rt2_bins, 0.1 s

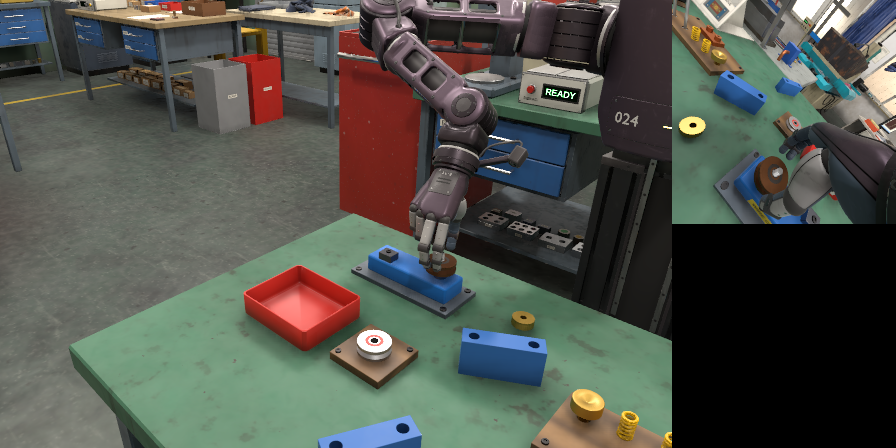R 419 -121 896, 0 0 -100, 96 29 0, 53, tips 13 7 104, 20 72 105, 5 72 105, -9 34 55, -18 32 50. Base. Camera 967 306 1284, -57 -69 -45, -77 64 -1

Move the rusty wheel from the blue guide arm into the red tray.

0 128 128 126 128 128 128 121 128 128 128 128 128 128 128 128 128 128 128 128 128 128 128 128 128 128
